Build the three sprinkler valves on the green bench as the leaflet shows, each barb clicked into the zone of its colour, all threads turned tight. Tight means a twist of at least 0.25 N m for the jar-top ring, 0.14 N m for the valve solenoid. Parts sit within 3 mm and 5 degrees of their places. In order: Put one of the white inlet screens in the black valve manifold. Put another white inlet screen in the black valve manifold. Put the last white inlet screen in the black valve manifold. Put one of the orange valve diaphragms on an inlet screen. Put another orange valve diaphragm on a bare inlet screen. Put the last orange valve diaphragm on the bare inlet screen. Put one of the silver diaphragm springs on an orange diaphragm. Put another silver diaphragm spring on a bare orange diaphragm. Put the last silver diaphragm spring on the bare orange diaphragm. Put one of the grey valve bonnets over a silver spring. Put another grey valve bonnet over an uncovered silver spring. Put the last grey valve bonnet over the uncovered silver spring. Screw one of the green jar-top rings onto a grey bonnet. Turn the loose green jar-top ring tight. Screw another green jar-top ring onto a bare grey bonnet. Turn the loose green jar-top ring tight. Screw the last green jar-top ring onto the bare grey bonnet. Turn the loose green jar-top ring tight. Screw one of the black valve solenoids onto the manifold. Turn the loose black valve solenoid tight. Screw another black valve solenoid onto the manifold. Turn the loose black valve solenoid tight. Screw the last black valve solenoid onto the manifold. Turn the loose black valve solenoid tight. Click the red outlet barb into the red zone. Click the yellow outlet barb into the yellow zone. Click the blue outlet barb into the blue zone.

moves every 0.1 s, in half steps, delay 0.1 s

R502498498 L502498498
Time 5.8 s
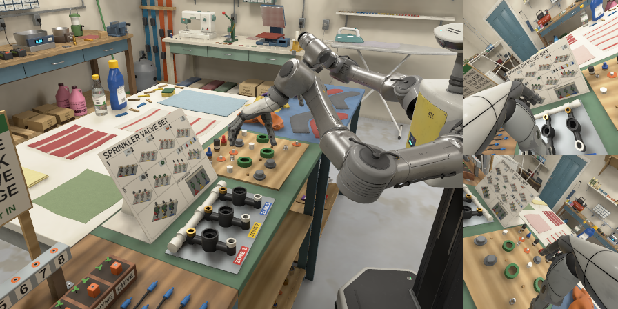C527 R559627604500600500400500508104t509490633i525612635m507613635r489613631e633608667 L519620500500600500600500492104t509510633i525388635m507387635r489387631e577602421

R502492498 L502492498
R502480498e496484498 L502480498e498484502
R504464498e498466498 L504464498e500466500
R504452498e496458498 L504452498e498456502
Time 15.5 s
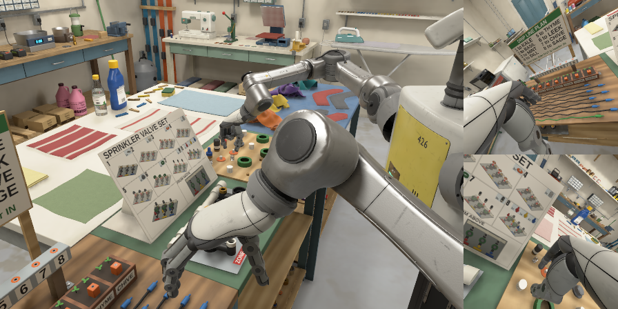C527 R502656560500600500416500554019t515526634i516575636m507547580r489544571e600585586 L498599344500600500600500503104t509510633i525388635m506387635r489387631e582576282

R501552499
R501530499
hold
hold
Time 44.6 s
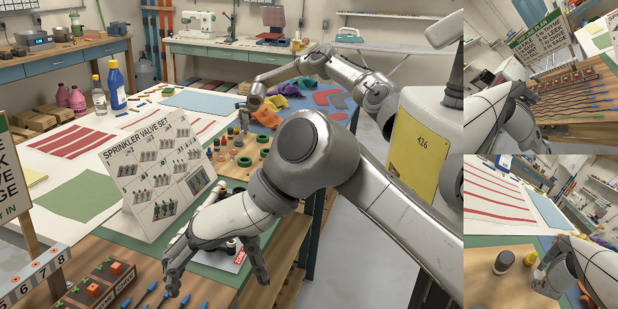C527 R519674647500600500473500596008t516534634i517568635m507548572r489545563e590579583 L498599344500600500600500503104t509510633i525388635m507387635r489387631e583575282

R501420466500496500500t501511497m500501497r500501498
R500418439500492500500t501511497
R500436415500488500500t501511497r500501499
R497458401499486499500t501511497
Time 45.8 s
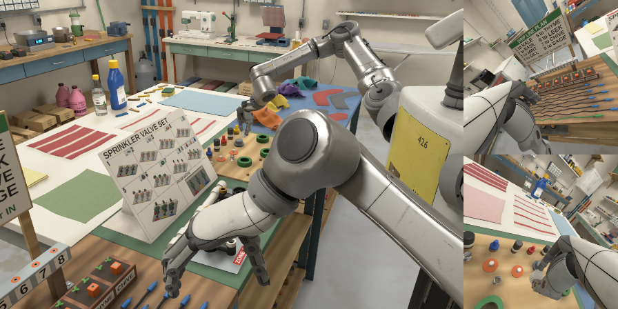C527 R516653593499600501450498586008t516534634i517568635m507549568r489546560e605559582 L498599344500600500600500503104t509510633i525388635m507387635r489387631e583576282

R495500387499484499500t501511497
R496500388499484499500t501511497
R496500388499484499500t501511497i501488496
R495500389500486500500e449518499
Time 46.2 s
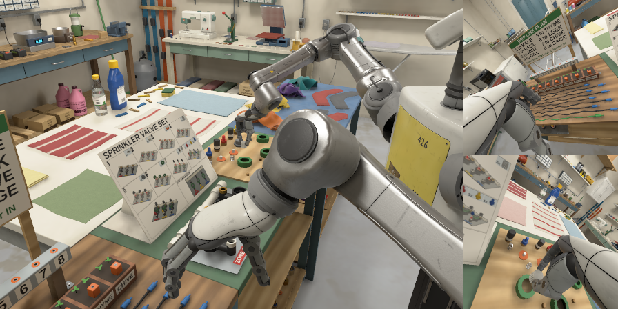C527 R515654568500600501440499580008t516534634i517568635m507549568r489546560e600562582 L498599344500600500600500503104t509510633i525388635m507387635r489387631e583576282

R495500389500486500500e437522494
R490498388499484499500t501511497
R492500389499484499500t501511497
R490500391499484499500t501511497
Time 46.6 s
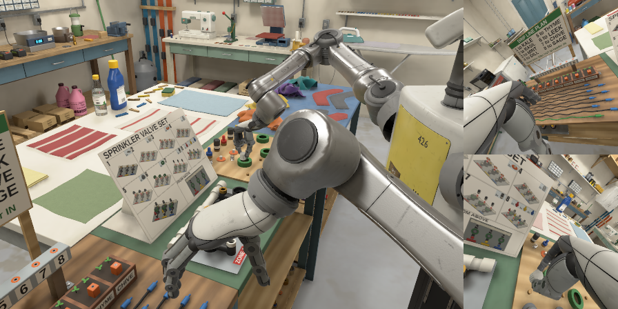C527 R513654544500600501431499572008t516534634i516568635m507549568r489546560e588567581 L498599344500600500600500503104t509510633i525388635m507387635r489387631e583575282

R490500391500486500500t501511497
R490504394500486500500t501511497
R491512406499486499500t501511497
R494522423499490499500t501511497
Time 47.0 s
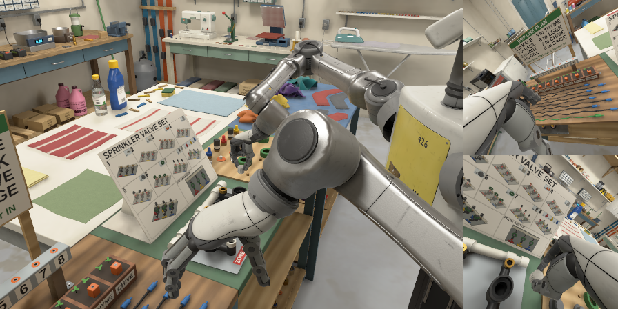C527 R511654520500600501423499564008t516534634i516568635m507549568r489546560e570575576 L498599344500600500600500503104t509510633i525388635m507387635r489387631e583575282

R498532455499494501500t501511497
R502536482t501511497
R503524494500498500500t501511497
Rt501511497
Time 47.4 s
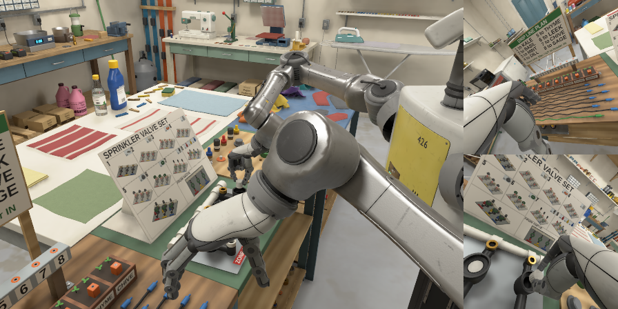C527 R510661509500600500420499560008t516533634i516568635m507549568r489546560e559583571 L498599344500600500600500503104t509510633i525388635m507387635r489387631e583575282

R501500501t501511497
Rt501511497
Rt500511497
Rt500511497
R503498503t500511497
Rt500512497
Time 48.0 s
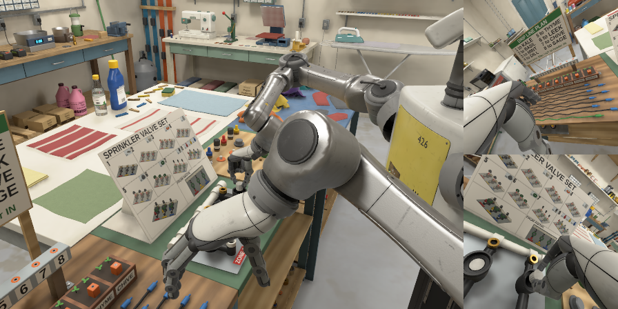C527 R510662509500600501420500560008t516533634i516568635m507549568r489546560e559584571 L498599344500600500600500503104t509510633i525388635m507387635r489387631e583575282

Rt500512497
Rt500512497
Rt500512497
Rt500512497
R501500501t500512497
R503504500t500512497
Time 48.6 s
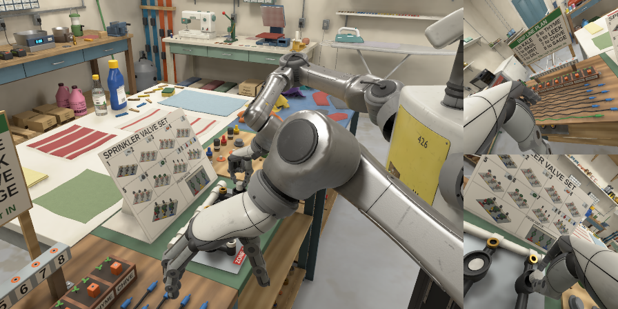C527 R510662509500600501420500560008t516533634i516568635m507549568r489546560e559583571 L498599344500600500600500503104t509510633i525388635m507387635r489387631e583575282

R503508500t500512496
R503512500t500512496
R503514500t500512496
R501514499t500512497
